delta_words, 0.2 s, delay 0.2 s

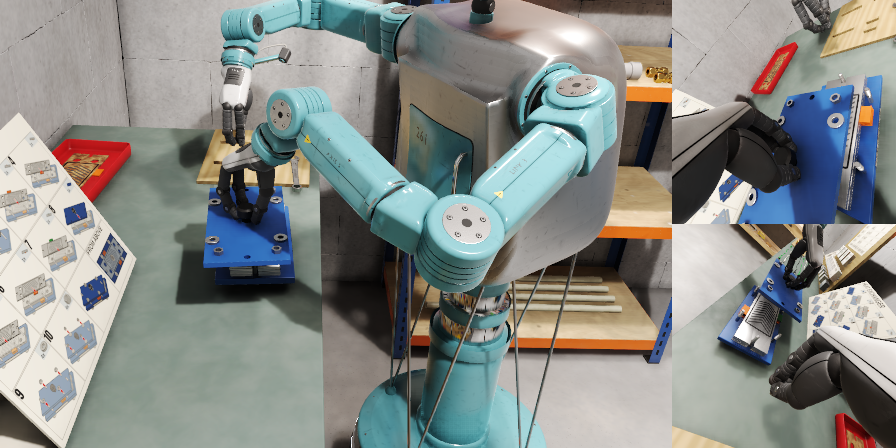R -167 504 1231, 0 100 0, -15 0 -99, 0, tips 14 39 123, 22 48 125, 4 50 125. L -114 505 933, -1 100 0, 83 1 -56, 16, tips 13 -30 124, 24 -60 126, 5 -63 126. Base. Camera 635, 2 49 87, 100 -5 0

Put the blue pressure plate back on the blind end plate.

R right 1 tipaway 0t500503499i500501500m500500500 L right 1 down 2 away 71 tipaway 0 close 15t507461481i496520491m500520490 B500500500
